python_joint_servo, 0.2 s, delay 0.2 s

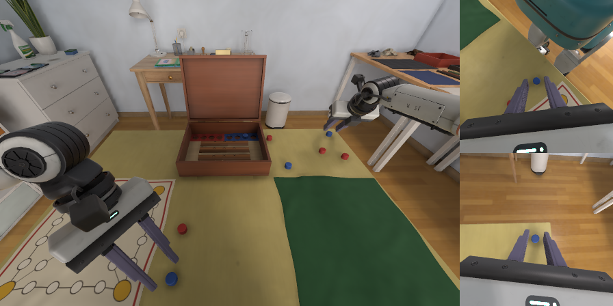R joints 93 39 -103 48 -94 50 24, 746 -417 39, 56 -9 -82, -16 -99 0, 36. L joints 75 60 -70 137 108 -83 -48, 249 127 61, -24 -35 -91, -82 57 0, 40. Torso joints 216. Base. Head 0 42. Camera 154 0 432, 74 0 -67, 0 -100 0
right.servo_j([1.617, 0.675, -1.806, 0.846, -1.640, 0.877, 0.417])
right.gripper.move(0.036)
left.servo_j([1.307, 1.039, -1.222, 2.388, 1.892, -1.456, -0.837])
left.gripper.move(0.040)
torso.move(0.216)
base.move(0.000, 0.000, 0.000)
head.move(-0.001, 0.731)

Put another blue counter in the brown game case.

right.servo_j([1.589, 0.668, -1.808, 0.836, -1.649, 0.847, 0.425])
